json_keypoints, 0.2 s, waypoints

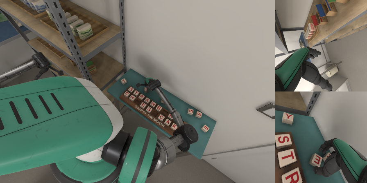R 535 -105 43, 1 1 -100, 92 40 1, 51, tips 15 14 124, 24 80 126, 7 80 125, -10 40 66, -21 39 60. L 266 546 220, -43 57 -70, -90 -35 27, 96, tips 15 12 123, 21 -106 124, 4 -106 125, -13 -107 122, -28 -104 102. Base. Camera -17 -186 879, 50 14 -85, 35 -94 5
{"right": {"points": [533.7, -106.7, 163.1, 501.9, -119.4, 42.7, 567.2, -90.8, 43.5], "thumb": [15.0, 13.6, 124.4], "index": [23.5, 79.9, 125.6], "middle": [6.5, 79.7, 125.1], "ring": [-9.7, 39.9, 65.9], "little": [-21.1, 39.5, 59.6]}, "left": {"points": [317.5, 477.1, 303.3, 213.6, 525.9, 235.6, 317.8, 566.2, 204.3], "thumb": [15.1, 12.0, 123.1], "index": [21.1, -105.7, 124.2], "middle": [4.0, -106.2, 125.3], "ring": [-12.5, -106.9, 121.5], "little": [-28.1, -104.4, 102.2]}, "base": [0.0, 0.0, 0.000]}

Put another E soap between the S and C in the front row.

{"right": {"points": [533.9, -106.6, 148.8, 506.3, -117.5, 28.5, 562.9, -92.6, 29.1], "thumb": [14.9, 18.2, 124.4], "index": [23.5, 75.5, 124.8], "middle": [6.5, 75.1, 125.1], "ring": [-9.8, 39.8, 65.8], "little": [-20.9, 39.5, 59.4]}, "left": {"points": [317.5, 477.0, 303.3, 213.6, 525.7, 235.6, 317.8, 566.1, 204.2]}}
